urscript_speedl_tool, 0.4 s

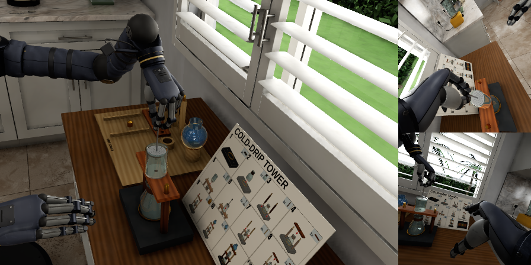R -200 522 469, 48 73 49, 82 -57 5, 96, tips 15 -12 123, 21 106 124, 4 106 125, -13 107 122, -28 104 102. L -53 471 749, -3 100 -1, -66 -2 75, 5, tips 14 -36 125, 25 -54 126, 6 -58 125, -10 -42 58, -21 -41 54. Base. Camera 1562, 6 55 84, 99 -10 0

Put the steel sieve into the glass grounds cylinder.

speedl(in_tool([0.000, 0.000, 0.000, 0.00, 0.00, 0.00]), a=5) # right
rq_move(0) # right
set_thumb([0.000, 0.000, 0.000]) # right
set_index([0.000, 0.000, 0.000]) # right
set_middle([0.000, 0.000, 0.000]) # right
set_ring([0.000, 0.000, 0.000]) # right
set_little([0.000, 0.000, 0.000]) # right
speedl(in_tool([-0.001, -0.001, 0.097, 0.00, 0.00, 0.00]), a=5) # left
rq_move(255) # left
set_thumb([0.000, 0.000, 0.000]) # left
set_index([0.000, 0.000, 0.000]) # left
set_middle([0.000, 0.000, 0.000]) # left
set_ring([0.000, 0.000, 0.000]) # left
set_little([0.000, 0.000, 0.000]) # left
set_base([0.000, 0.000, 0.000])
